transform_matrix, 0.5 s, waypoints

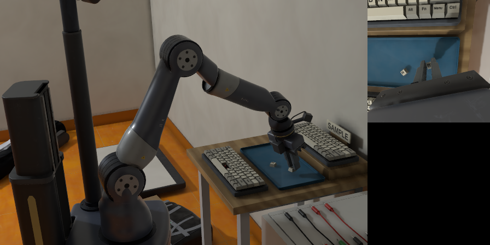R 562 210 39, 27 20 -94, 58 -81 0, 15. Camera 300 -1347 816, -4 93 -37, 100 2 -6
matrix: 0.767 0.582 0.271 0.562 0.548 -0.813 0.195 0.210 0.334 -0.001 -0.943 0.039; gripper: 0.015

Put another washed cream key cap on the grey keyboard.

matrix: 0.856 0.416 0.307 0.430 0.392 -0.909 0.139 0.237 0.337 0.002 -0.942 0.065; gripper: 0.012
